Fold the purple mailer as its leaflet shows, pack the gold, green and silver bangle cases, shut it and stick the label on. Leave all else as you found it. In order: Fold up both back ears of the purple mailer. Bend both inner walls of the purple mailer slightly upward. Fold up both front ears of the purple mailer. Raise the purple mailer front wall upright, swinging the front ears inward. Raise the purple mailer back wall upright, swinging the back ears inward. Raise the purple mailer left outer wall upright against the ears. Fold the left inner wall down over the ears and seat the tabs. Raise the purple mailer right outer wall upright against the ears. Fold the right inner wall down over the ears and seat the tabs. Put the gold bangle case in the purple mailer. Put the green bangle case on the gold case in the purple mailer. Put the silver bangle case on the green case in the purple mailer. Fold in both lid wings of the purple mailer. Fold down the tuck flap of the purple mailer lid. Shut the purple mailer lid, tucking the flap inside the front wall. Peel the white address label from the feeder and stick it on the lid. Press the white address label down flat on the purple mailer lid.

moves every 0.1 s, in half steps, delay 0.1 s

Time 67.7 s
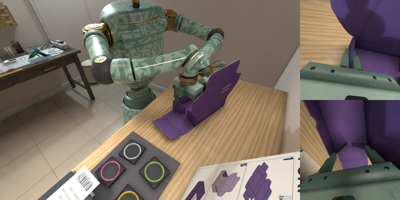C539 R533605362500600500560499420088e461554356 L581613383540573444419500441008e599566473

hold
hold
hold
L502542496503500503507
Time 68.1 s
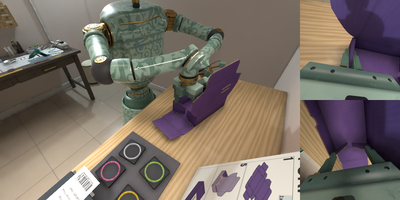C539 R533605362501600500560499420088e461554356 L581613383541572444419501441008e599566473

hold
L502536496501500503507
L502532496
L502530496499500502507
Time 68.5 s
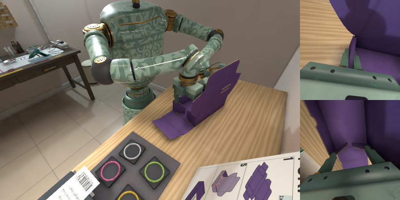C539 R533605363500600500560500420089e461554356 L581615383540573445419500441009e599567473

hold
hold
R500520500
R502514501500502500496
R499494497501510498500
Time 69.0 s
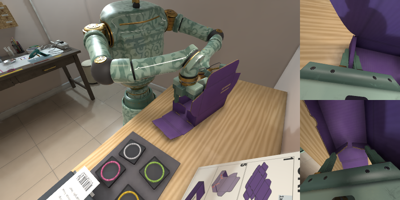C539 R533605363500600500560500420089e461553356 L581616383540574445419500441009e599567473

R491474491503526499485
R478474477507554499500 L502526496498500499500
R466490469512576499488
R459502464514586498500
